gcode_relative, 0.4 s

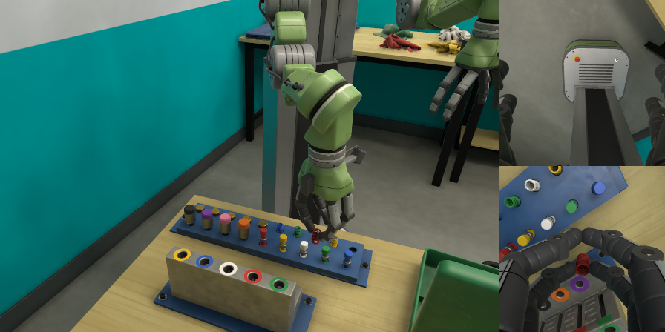R 458 -300 141, -2 9 -100, 97 23 0, 0, tips 18 -6 146, 18 7 146, -18 14 147, -18 -13 147. L 375 103 283, 0 0 -100, 0 -100 0, 126, tips 18 74 147, 18 -74 147, -18 -74 147, -18 74 147. Base. Camera 904 -635 595, -79 33 -51, 39 92 -1

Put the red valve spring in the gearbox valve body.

T1 G91 G1 X19.7 Y-84.8 Z14.5
